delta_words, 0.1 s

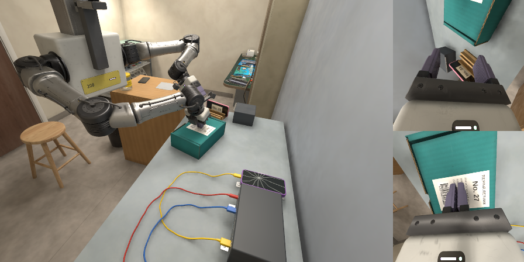R 43 444 705, 26 89 37, 83 -1 -56, 3. L 26 390 857, 63 64 -43, -53 77 36, 70. Base. Camera 1336, 3 57 82, 100 -5 0

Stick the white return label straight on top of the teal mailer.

R left 3 up 5 away 2 tipaway 0 open 4 L right 7 up 3 away 18 tipaway 0 B500500500
